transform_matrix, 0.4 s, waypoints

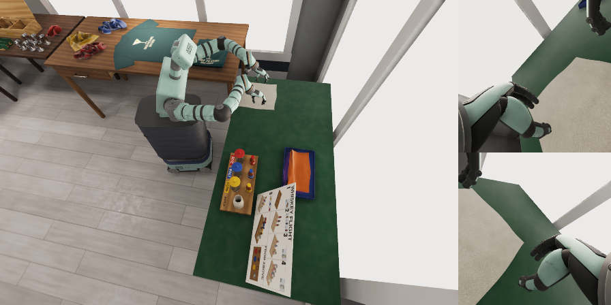R 643 -76 85, 3 -1 -100, 98 -19 3, 42, tips 12 12 104, 18 67 106, 4 67 105. L 679 116 83, 3 -1 -100, -98 19 -4, 42, tips 13 -12 105, 18 -66 106, 3 -66 105. Base. Camera 504 -1031 1129, -5 49 -87, 100 -1 -6
right matrix: 0.194 0.980 0.033 0.643 0.981 -0.194 -0.009 -0.076 -0.002 0.034 -0.999 0.085; gripper: 0.042; thumb: 0.012 0.012 0.104; index: 0.018 0.067 0.106; middle: 0.004 0.067 0.105
left matrix: -0.191 -0.981 0.034 0.679 -0.982 0.191 -0.010 0.116 0.004 -0.035 -0.999 0.083; gripper: 0.042; thumb: 0.013 -0.012 0.105; index: 0.018 -0.066 0.106; middle: 0.003 -0.066 0.105
base: 0.000 0.000 0.000

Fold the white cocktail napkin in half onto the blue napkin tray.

right matrix: 0.195 0.981 0.004 0.643 0.981 -0.195 -0.002 -0.028 -0.001 0.004 -1.000 0.063; gripper: 0.044; thumb: 0.013 0.011 0.104; index: 0.018 0.068 0.106
left matrix: -0.199 -0.980 0.003 0.681 -0.980 0.199 -0.001 0.163 0.000 -0.003 -1.000 0.062; gripper: 0.044; thumb: 0.013 -0.011 0.105; index: 0.018 -0.067 0.106; middle: 0.003 -0.067 0.105
base: 0.000 0.000 0.001
